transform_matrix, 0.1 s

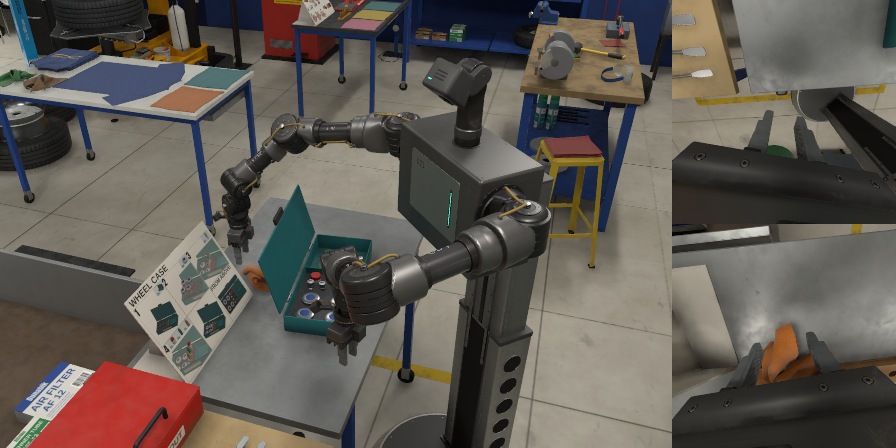R 482 -602 916, 0 0 -100, -57 -82 0, 60. L 401 79 1023, -1 0 -100, -87 -50 0, 30. Base. Camera 881 1136 2168, -33 -77 -54, -91 40 -2
right matrix: 0.822 -0.570 0.001 0.482 -0.570 -0.822 -0.003 -0.602 0.003 0.002 -1.000 0.916; gripper: 0.060
left matrix: 0.495 -0.869 -0.005 0.401 -0.869 -0.495 0.004 0.079 -0.006 0.002 -1.000 1.023; gripper: 0.030
base: 0.000 0.000 0.000

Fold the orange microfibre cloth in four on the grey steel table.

right matrix: 0.817 -0.577 0.001 0.481 -0.577 -0.817 -0.003 -0.601 0.003 0.002 -1.000 0.912; gripper: 0.057
left matrix: 0.495 -0.869 -0.006 0.401 -0.869 -0.495 0.004 0.079 -0.007 0.003 -1.000 1.023
